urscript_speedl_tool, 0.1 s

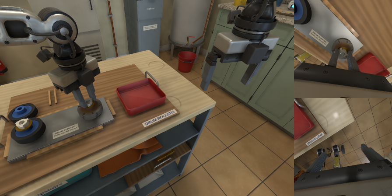R 207 223 299, 0 100 0, 98 0 19, 110. L -181 300 311, 1 100 -1, 52 0 85, 27. Base. Camera 386, 0 68 73, 100 0 0

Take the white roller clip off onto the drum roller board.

speedl(in_tool([0.000, 0.000, 0.000, 0.00, 0.00, 0.00]), a=5) # right
rq_move(0) # right
speedl(in_tool([-0.001, 0.000, -0.028, 0.00, 0.00, 0.00]), a=5) # left
rq_move(254) # left
set_base([0.000, 0.000, 0.00])
